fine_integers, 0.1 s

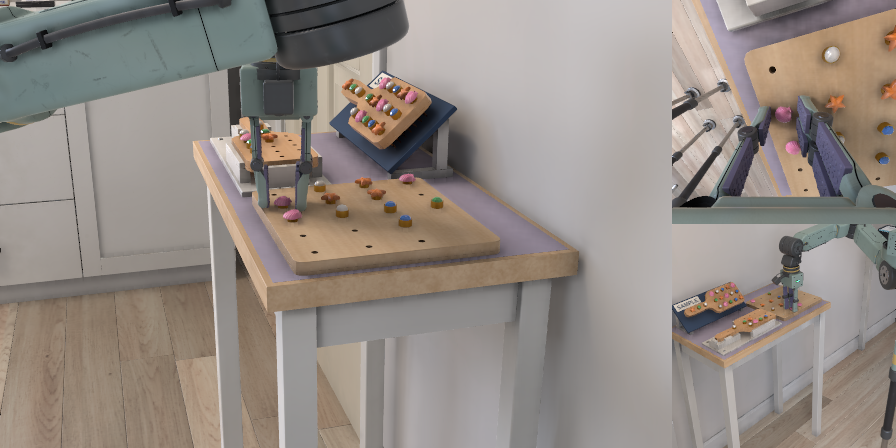R 565 203 20, 0 0 -100, 98 -20 0, 30. Camera 412 -730 317, 21 92 -34, 97 -23 0
56451,20311,2013,24368,19813,-55,3018

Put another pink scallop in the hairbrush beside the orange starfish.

56446,20307,2011,24375,19807,-44,22
